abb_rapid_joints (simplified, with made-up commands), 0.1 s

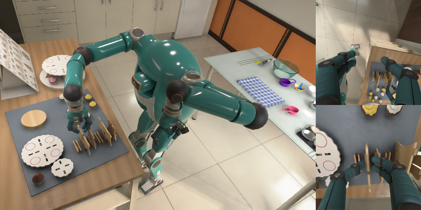R joints 96 22 -65 70 -95 96 68, 502 35 98, -5 0 -100, -100 4 5, 14, tips 0 -16 146, 12 15 146, -12 15 147. L joints 106 112 -66 123 -60 103 40, 298 380 287, 1 1 -100, 100 1 1, 60, tips 0 39 145, 12 -38 146, -12 -37 146. Torso joints 469. Base. Camera 721 754 981, -50 -53 -69, -80 58 13
T_ROB_R: MoveAbsJ [95.8,22.2,-65.2,69.5,-94.5,96.2,68.2], v10, fine, tool0;
T_ROB_R: g_MoveTo 14.3;
T_ROB_R: Set_thumb [0.0,-16.4,145.9];
T_ROB_R: Set_index [11.5,15.4,146.4];
T_ROB_R: Set_middle [-11.5,14.7,146.6];
T_ROB_L: MoveAbsJ [105.6,112.2,-66.2,123.3,-60.5,103.1,39.8], v10, fine, tool0;
T_ROB_L: g_MoveTo 59.5;
T_ROB_L: Set_thumb [0.0,38.9,145.4];
T_ROB_L: Set_index [11.5,-38.0,146.4];
T_ROB_L: Set_middle [-11.5,-37.4,146.4];
Set_torso [469.0];
Set_base [0.0,0.0,0.0];

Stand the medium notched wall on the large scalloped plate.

T_ROB_R: MoveAbsJ [95.4,22.1,-65.5,69.6,-94.9,95.7,68.2], v60, fine, tool0;
T_ROB_R: g_MoveTo 14.2;
T_ROB_R: Set_thumb [0.0,-16.3,145.9];
T_ROB_R: Set_index [11.5,15.5,146.3];
T_ROB_R: Set_middle [-11.5,15.0,146.7];
T_ROB_L: g_MoveTo 60.0;
T_ROB_L: Set_thumb [0.0,38.6,145.6];
T_ROB_L: Set_index [11.5,-38.5,146.6];
T_ROB_L: Set_middle [-11.5,-37.7,146.4];
Set_base [0.1,-0.1,0.0];
